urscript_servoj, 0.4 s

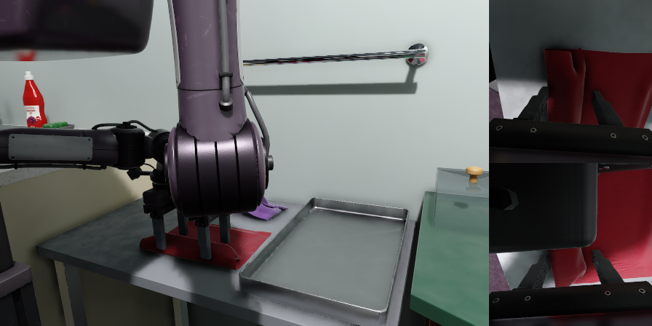R joints -9 7 -32 96 -4 -84 -52, 340 -52 750, 0 0 -100, 100 -3 0, 66. L joints -10 7 -30 96 -5 -84 -57, 339 61 749, 0 0 -100, 100 -4 0, 66. Torso joints 811. Base. Camera -257 -432 1104, 86 44 -25, 44 -90 -4
servoj([-0.1560, 0.1137, -0.5628, 1.6679, -0.0696, -1.4702, -0.9030]) # right
rq_move(103) # right
servoj([-0.1751, 0.1145, -0.5308, 1.6805, -0.0788, -1.4688, -0.9894]) # left
rq_move(103) # left
set_torso([0.811])
set_base([0.000, 0.000, 0.0000])

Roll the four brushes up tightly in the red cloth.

servoj([-0.1699, 0.1626, -0.6164, 1.6922, -0.0432, -1.4266, -0.8677]) # right
rq_move(94) # right
servoj([-0.1853, 0.1671, -0.5903, 1.7056, -0.0458, -1.4337, -0.9451]) # left
rq_move(93) # left
set_base([0.000, 0.000, 0.0002])
